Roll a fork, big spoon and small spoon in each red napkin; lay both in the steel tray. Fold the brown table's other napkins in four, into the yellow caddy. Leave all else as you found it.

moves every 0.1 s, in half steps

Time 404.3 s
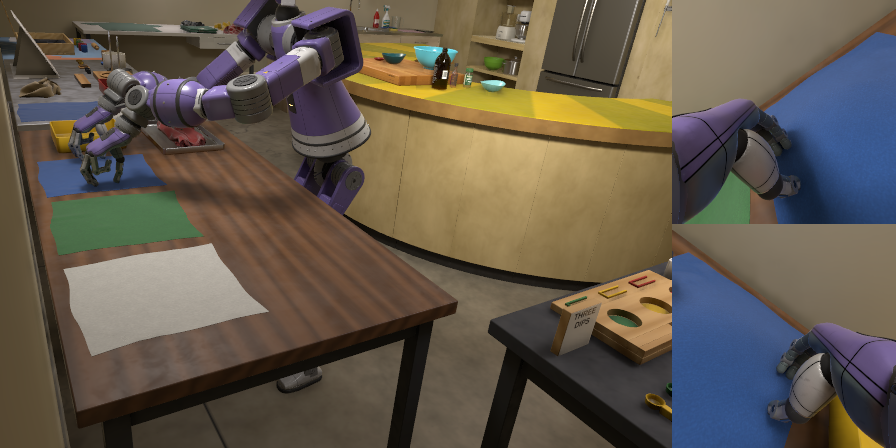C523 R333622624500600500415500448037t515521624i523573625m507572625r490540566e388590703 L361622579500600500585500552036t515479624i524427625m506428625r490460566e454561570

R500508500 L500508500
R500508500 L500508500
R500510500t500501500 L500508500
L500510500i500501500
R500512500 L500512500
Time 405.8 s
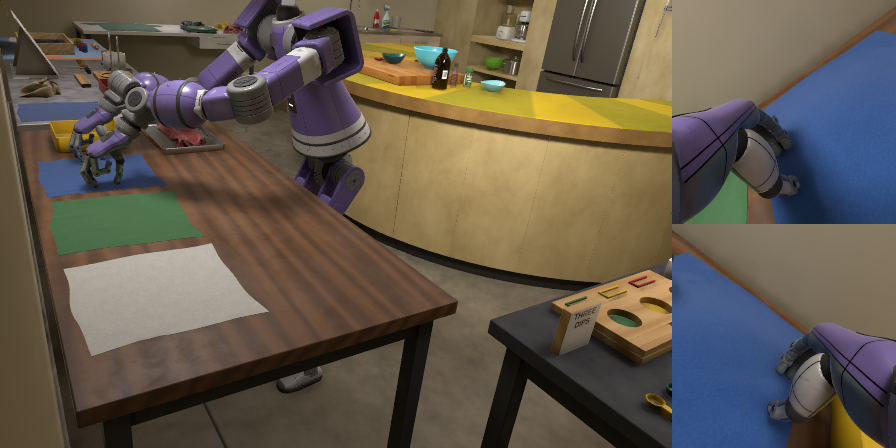C523 R333622624499600499415499448035t515521624i524571626m506572626r490540566e388590703 L361623579500600500585500552035t514478625i524428625m506428625r490460566e454561570

Rt500505500i500493500 Lm500505500
Rt500507499i500493499m500494499 L499508497t501494500i500505500m500504500
Rt501508499i500493499m500494499 Lt501494499i500505500m500504500
Ri500493500m500495500 Lt500493499i500505500m500504500
R500508500i500495500m500496500 Li500505500m500504500
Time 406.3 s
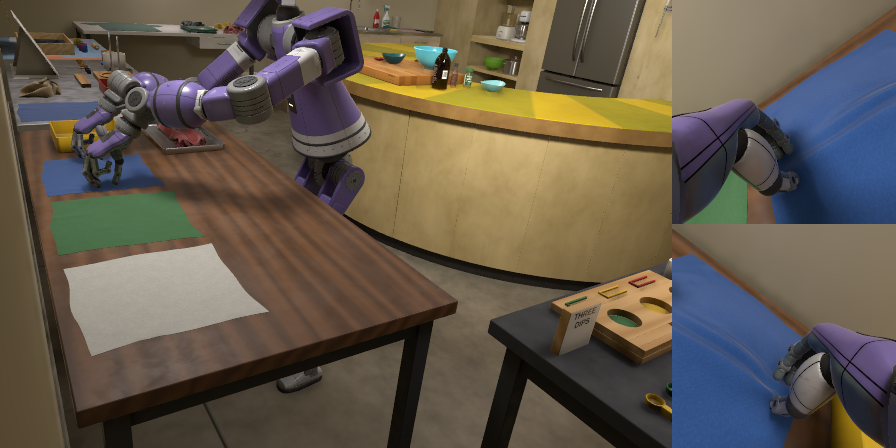C523 R334622624500600500415500448019t515527624i524560626m506562625r490540566e388590703 L361623579500600500585500552022t515473624i524436625m506435625r490460566e454561570

Rt500505500i500495500m500496501 L500510500t500496500i500505500m500505500
R499510502t500505500i500494500m500496501 Lt500497500i500505500m500505500
Rt500505500i500494500m500496501 L503510499t500497500i500505500m500505500
Rt500505500i500493499m500495500 Lt500496500i500506500m500505500
Rt499505500i499493499m500494500 Lt500496500i500506500m500505500
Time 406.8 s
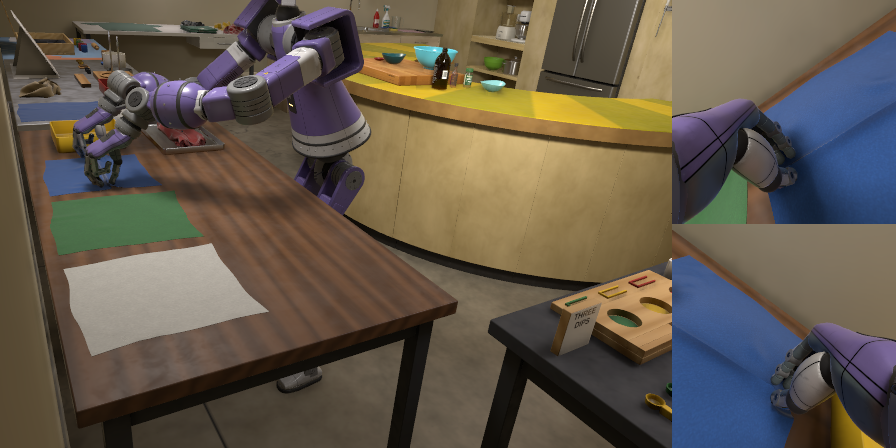C523 R333622624500600499415499448005t516534625i524552626m506556626r490540566e388590703 L361623579499600500585501552010t515468624i524443626m506442625r490460566e454561570

R501512503t499506500m500494500 Lt500496500i500506500m500505500
Rt499506500i499496499m500494500 Lt500496500i500507499m500505500
R499512502t500502499i500498499m500494499 Lt500496500i500507498m500505500
Rt501508497i499496498m500497498 Lt500495500m500505500
R499510502t501513496i498493497m500496497r500500498 Lt500499500m500505500
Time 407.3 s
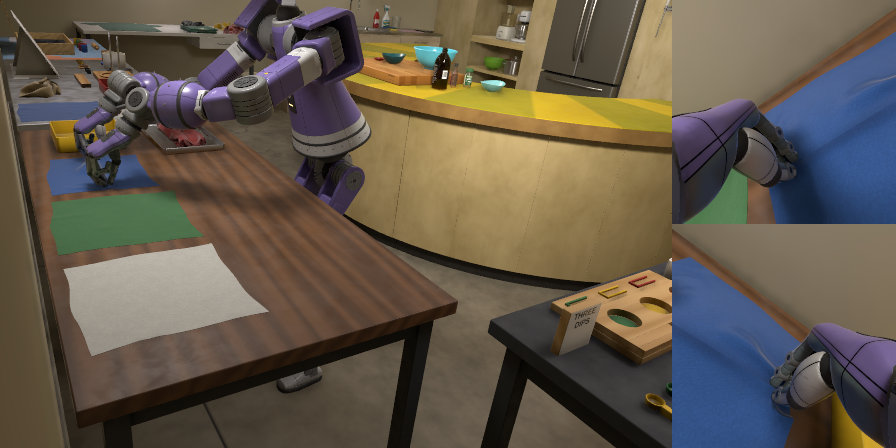C523 R334622624500600500415500448000t515536625i525549625m506548625r490540566e388590702 L361623579499600500585501552000t515464625i526449626m506448626r490460566e454561570

Rt501515495i497492497m500496497r500500497 Lt500496499i498503499m500502499
Rt501515496 Lt500490497i497505499m500504498r500500498
Rt501514496m499496498r500500497 Lt501486496i497507498m499505497r500500497
Rr500500497 Lr500500497
R497512501 Lt501486496m499506497r500500497
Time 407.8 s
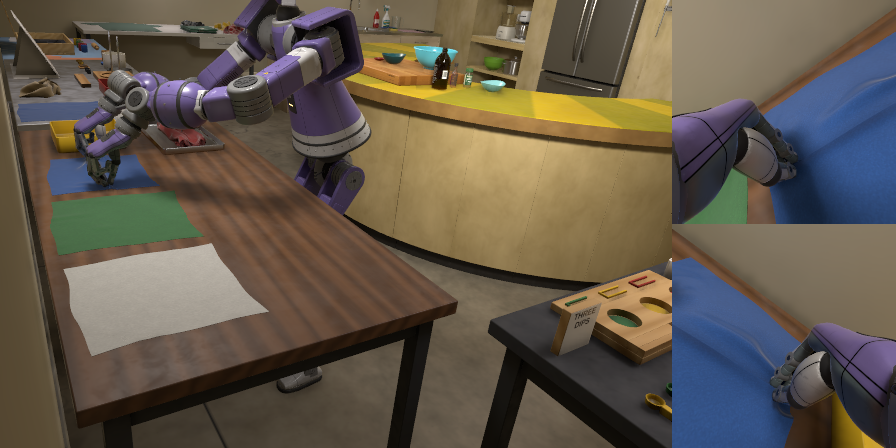C523 R334622624500600500415500448000t515537625i525549625m506548625r490540561e388590702 L361623579499600500585501552000t515464625i525450626m506450626r490460563e454561570

Rr500500497 Lr500500497
R498510504 Lr500500497
Rr500501497 Lr500500497
Lr500499497
hold
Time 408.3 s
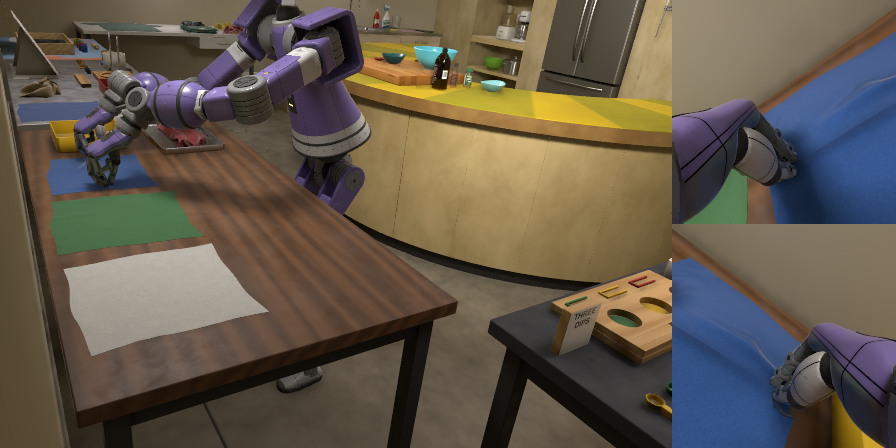C523 R334622624500600499415500448000t515537625i525549625m506548625r490541557e388590702 L361623579499600500585500552000t515463625i525450626m506450626r490459558e454561570

Rr500501499 Lr500499498
R496512503 Lr500499498
Rr500501499 L501510498r500499499
Rr500501499 Lr500498499
hold
R498510504
hold
L501512498
hold
L501510498
R497512501
hold
R498512504
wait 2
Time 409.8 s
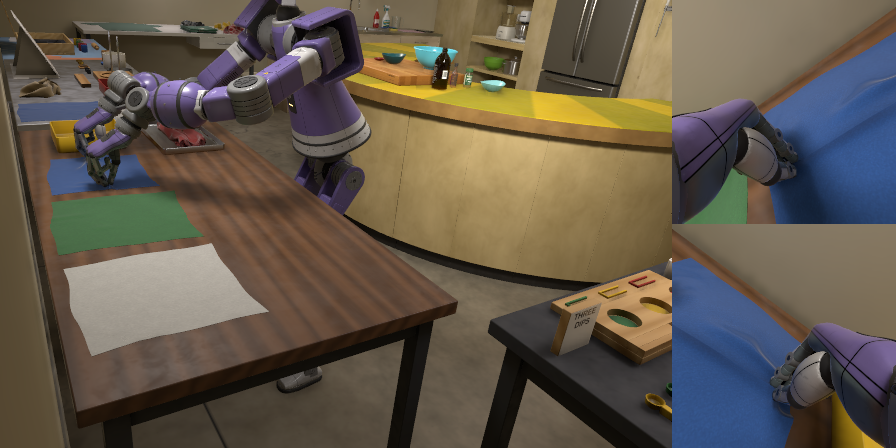C523 R334622624500600499415500448000t515537625i525549625m506548625r490543555e388590702 L361622579499600500585501552000t515463625i525450626m506450626r490456556e454561570

R496508503 L501506498499502497500
R496506503 L501502498
R496500503 L499498497
R498494504 L499492497
R499486502 L501484498i497507497
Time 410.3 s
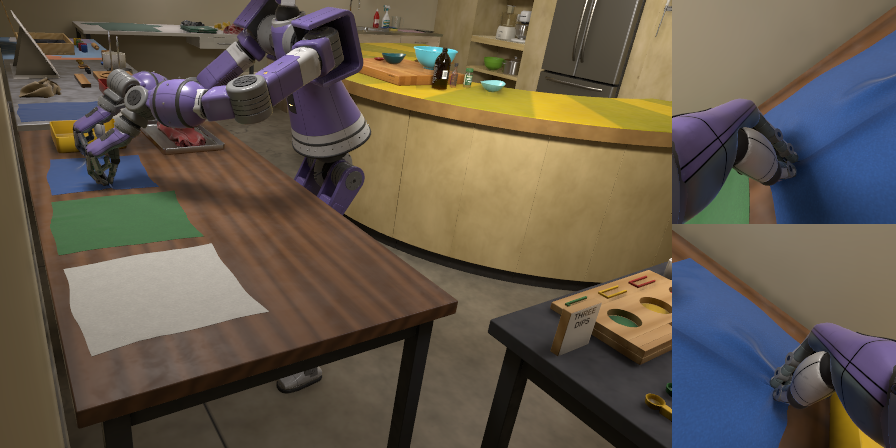C523 R333621624500600500415500448000t514539625i524548625m506548625r490543555e388590702 L361622579500600500586500552000t515463625i525450626m506450625r490456556e454561570

R500480500 L500478500
R500474500 L500472500
R500470500 L500470500
R500466500 L500466500
R500460500 L500462500
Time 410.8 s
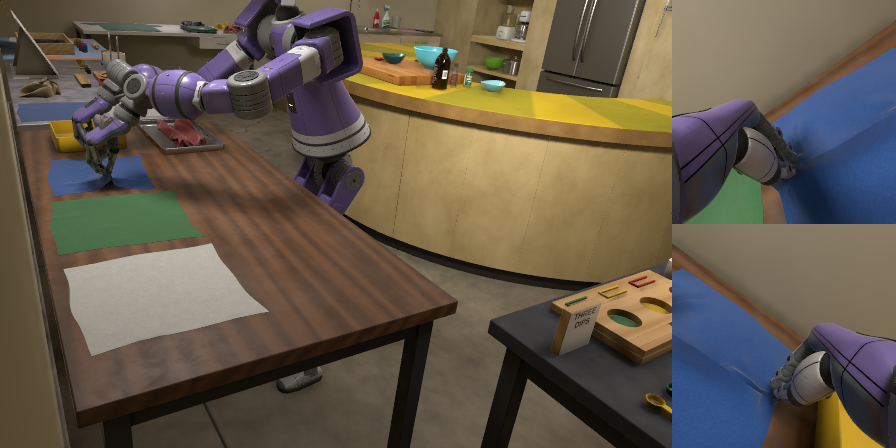C523 R333614624500600500415500448000t515542624i524547625m506548624r490543555e386588702 L361614579500600500586500552000t515462625i524450625m506450625r490456556e454557569

R500458500i498497499m500498498 L500458500
R500456500i498498499 L500454500
R500456500 L499456502e496474495
R500456500t501505498i499498499m500498499r500501499 L498456499
R500456500t501501499i501501500m499500500r500500501 L500456500
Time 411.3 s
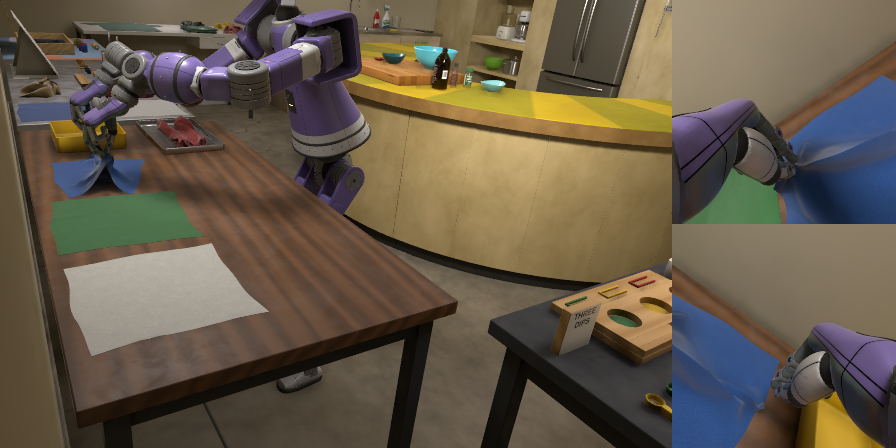C523 R333602624500600500415500448000t514542624i523548625m506549624r490543555e383584700 L361602579500600500586500552000t515462625i524450625m506450625r490456556e454552567

R499456497r500499503 L500458500
R501462498t500502499i501502500m500501500r500498504 L500462500
R500466500r500499503 L500464500
R500472500 L500472500
R500476500r500500501 L500476500
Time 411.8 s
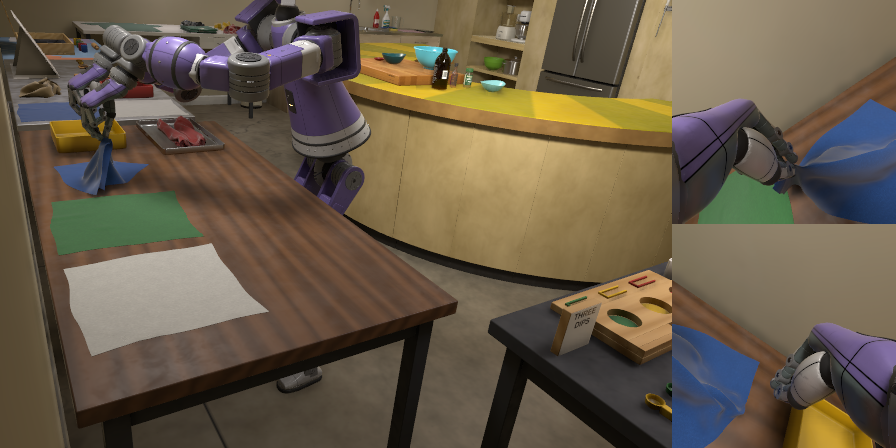C523 R333591624500600500415500448000t514541623i523547625m506550624r490542559e380579697 L361591579500600500586500552000t515462625i524450625m506450625r490456556e453547567

R500484500t500502499r500500501 L500484500
R500490500i501503500 L500490500
R499494502
hold
hold
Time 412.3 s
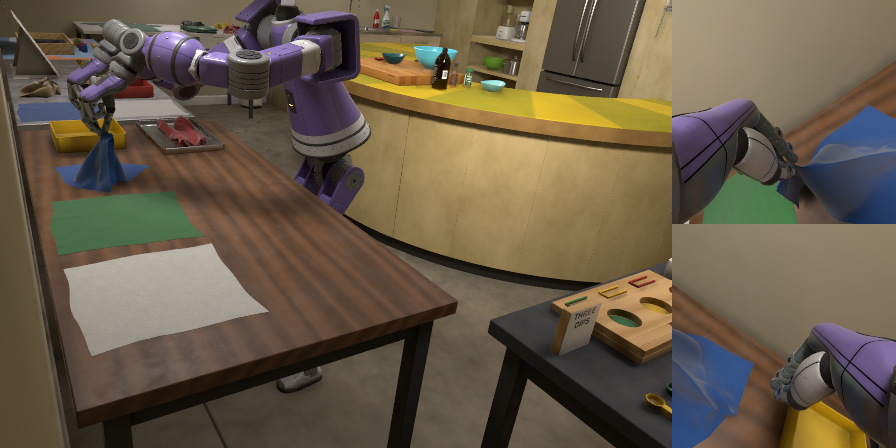C523 R333589624500600500415500448000t514541623i523547625m506549624r490542560e380578697 L361589579500600500586500552000t515462625i524450625m506450625r490456556e453546567

Rt500501499
hold
hold
hold
hold
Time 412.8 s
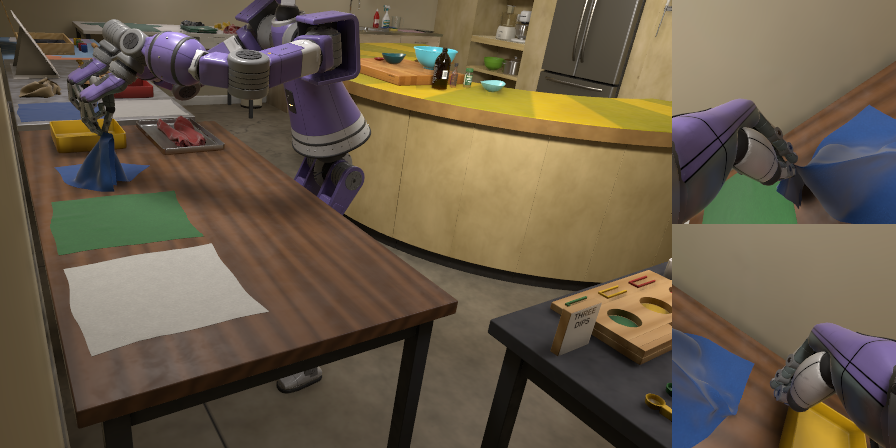C523 R333589624500600500415500448000t514540623i523547625m506549624r490542560e380578697 L361589579500600500586500552000t515462625i524450625m506450625r490456556e453546567

hold
hold
hold
R504508497502502501500i502506502
R506518497502504501500t500496501i502509502m500506502r500499501
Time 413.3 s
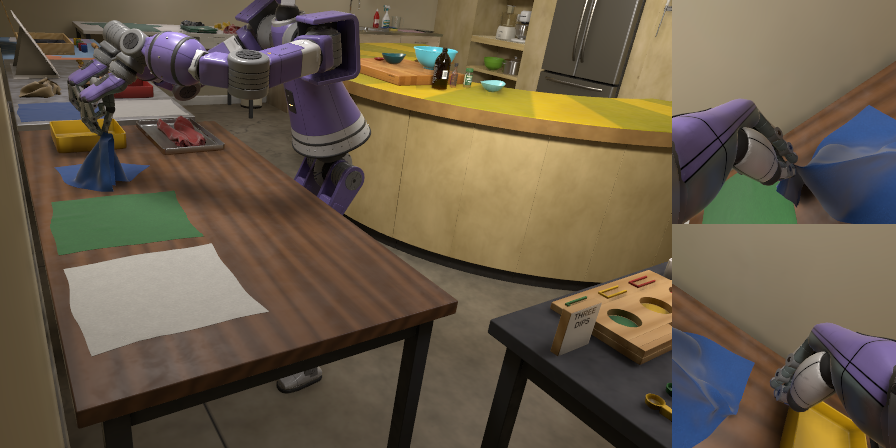C523 R334590624500600501414500449000t514540623i524550626m506550624r490542560e380578697 L361589579500600500586500552000t515462625i524450625m506450625r490456556e453546567

R509524496500504500500t499481502i504522503m500520503r500499504
R513528493500504500500t499471502i501529501m500530502r500499505
R513532493500506500500t500473500i500526499m500522499r500499505
R514530491i499518498m500517498
R514530491500504500500i499510498m500508499r500500501
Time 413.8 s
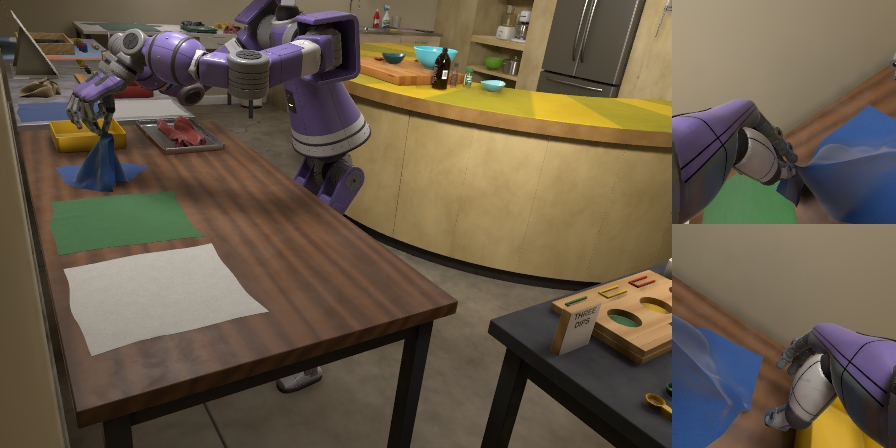C523 R337598622500600501412500452058t514509624i525582627m506582625r490540566e383582697 L361589579500600500586500552000t515462625i524450625m506450625r490456556e453546567

R514528491500506500500t501498500i499505499
R514530491500506500500t501500500
R515530490500504500500
R516528488500504500500
R517526486500504500500i499500500e506508497
